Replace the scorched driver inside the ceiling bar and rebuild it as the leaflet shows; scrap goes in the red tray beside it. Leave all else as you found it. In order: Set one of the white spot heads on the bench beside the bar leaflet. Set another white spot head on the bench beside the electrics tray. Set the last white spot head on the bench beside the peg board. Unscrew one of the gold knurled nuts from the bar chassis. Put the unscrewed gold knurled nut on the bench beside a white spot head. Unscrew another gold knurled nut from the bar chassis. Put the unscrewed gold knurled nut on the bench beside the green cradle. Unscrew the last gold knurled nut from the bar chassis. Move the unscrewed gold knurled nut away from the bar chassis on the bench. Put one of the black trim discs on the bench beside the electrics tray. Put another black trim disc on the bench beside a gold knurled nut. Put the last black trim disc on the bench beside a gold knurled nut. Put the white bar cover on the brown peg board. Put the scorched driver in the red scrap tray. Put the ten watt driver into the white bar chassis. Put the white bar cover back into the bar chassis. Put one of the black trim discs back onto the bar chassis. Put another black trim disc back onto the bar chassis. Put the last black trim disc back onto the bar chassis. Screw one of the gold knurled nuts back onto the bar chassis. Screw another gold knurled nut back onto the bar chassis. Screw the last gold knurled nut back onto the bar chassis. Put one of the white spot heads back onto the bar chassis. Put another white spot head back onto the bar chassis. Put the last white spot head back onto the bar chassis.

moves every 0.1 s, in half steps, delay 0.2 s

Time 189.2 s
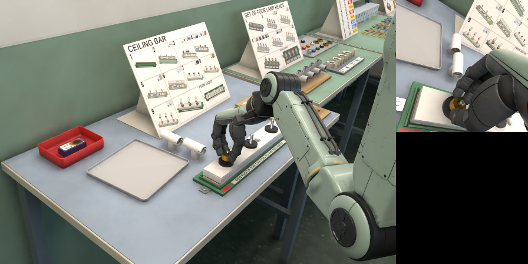C531 R523640460501600500447500585018t520537648i531574650m508574650r487551567e565600355

hold
Rt502508498i499496499m499496498
Rt501503500i500499500m500499500
Rt500499500i500501500m500501500
hold
Rt500499500i500501500m500501500
R496502500t500499500i500501500
R478502501t500497500i500503500m500503500
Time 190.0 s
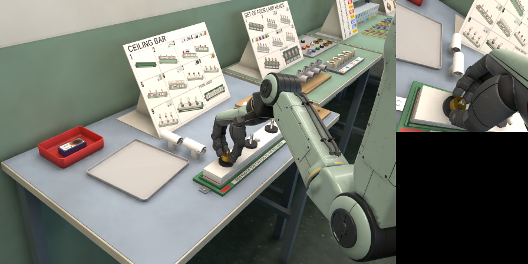C531 R523640459500600500447500585021t520535648i531575650m508575650r487551567e565600355

R463500498t500496500i500504500m500504500
R481498478i500503500
R513498462i500502500r500499502
R553500490t500501500i500501500m500502500r500498506
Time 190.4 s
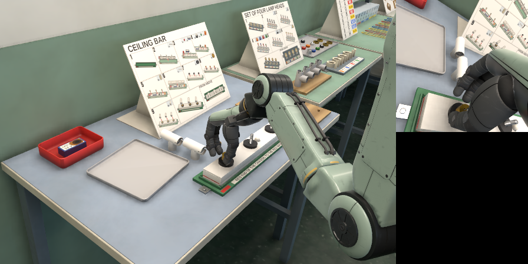C531 R518640459501600500447500585028t520532649i531578650m508579650r487551567e565600356

R572500531499500502500t500501500i500501500
R534504549m499495498r500499506
R482504547m500498499
R448502511
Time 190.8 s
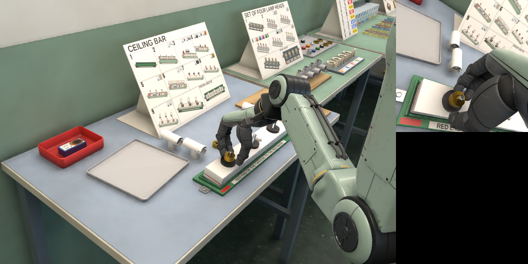C531 R528640459499600500447499585032t520532648i532584651m508582650r487549573e565600353

R441498470r500499503
R467498447
R506500450t506507500
R551500491t502502500r500500501
